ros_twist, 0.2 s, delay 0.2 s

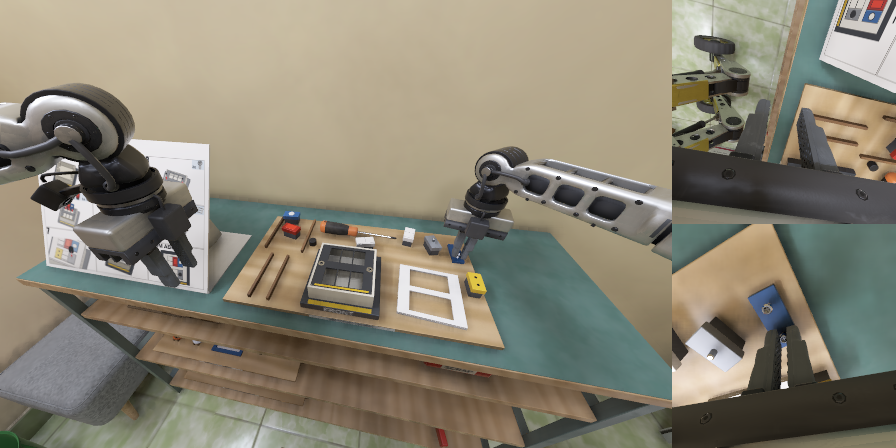R 539 -208 837, 0 0 -100, -24 -97 0, 8. L 311 287 942, 0 1 -100, 100 -1 0, 28. Base. Camera 125 14 1205, 78 13 -61, 17 -99 0

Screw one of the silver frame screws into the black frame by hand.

right_twist: {linear: {x: -0.010, y: 0.026, z: 0.121}, angular: {x: 0.00, y: 0.00, z: 0.13}}
right_gripper: {position: 0.000}
left_twist: {linear: {x: 0.000, y: 0.000, z: 0.000}, angular: {x: 0.00, y: 0.00, z: 0.00}}
left_gripper: {position: 0.028}
cmd_vel: {linear: {x: 0.000, y: 0.000}, angular: {z: 0.00}}
